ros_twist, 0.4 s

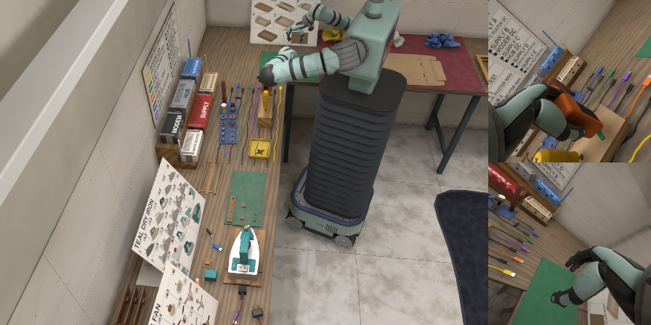R 398 -229 269, 0 0 -100, 100 3 0, 50, tips 12 8 105, 20 70 105, 6 71 105. L 427 60 186, 0 0 -100, -99 -14 0, 38, tips 13 -14 105, 20 -65 105, 5 -64 105. Base. Camera -254 1659 1487, 31 -60 -74, -90 -44 -1

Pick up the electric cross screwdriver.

right_twist: {linear: {x: 0.000, y: 0.000, z: 0.000}, angular: {x: 0.00, y: 0.00, z: 0.00}}
right_gripper: {position: 0.050}
right_thumb: {thumb_x: 0.000, thumb_y: 0.000, thumb_z: 0.000}
right_index: {index_x: 0.000, index_y: 0.000, index_z: 0.000}
right_middle: {middle_x: 0.000, middle_y: 0.000, middle_z: 0.000}
left_twist: {linear: {x: 0.000, y: -0.001, z: 0.010}, angular: {x: 0.00, y: 0.00, z: 0.00}}
left_gripper: {position: 0.021}
left_thumb: {thumb_x: 0.003, thumb_y: -0.037, thumb_z: -0.013}
left_index: {index_x: -0.002, index_y: 0.019, index_z: -0.004}
left_middle: {middle_x: -0.002, middle_y: 0.019, middle_z: -0.006}
cmd_vel: {linear: {x: 0.000, y: 0.000}, angular: {z: 0.000}}
